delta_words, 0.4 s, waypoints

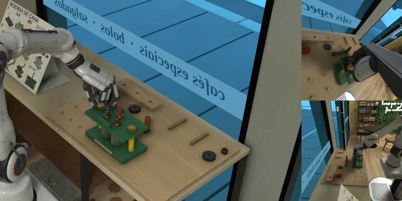R -138 1025 1451, 0 100 1, 100 0 -8, 20, tips 21 45 176, 34 85 178, 9 87 178, -15 61 80, -31 60 72. Base. Camera 1176, 3 57 82, 100 -5 0

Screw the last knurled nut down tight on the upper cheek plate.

R right 0 tipnear 1 cw 44 close 15t504524492i498487496m499490495r500500500l501499500 B500500500
